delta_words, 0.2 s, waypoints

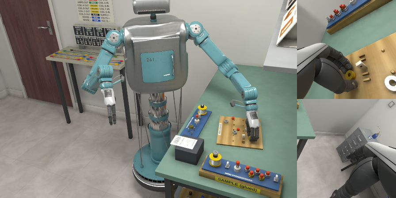R -231 757 1185, 0 100 0, 12 0 -99, 96, tips 15 -12 123, 21 106 124, 4 106 125. L 463 935 1181, 0 100 0, -11 0 99, 26, tips 15 -26 125, 24 -68 126, 6 -68 125. Base. Camera 1778, -4 49 87, 100 7 0

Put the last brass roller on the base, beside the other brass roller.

R right 0 L right 0 tipaway 0 close 2t500497500i500503500m500502500 B500500500
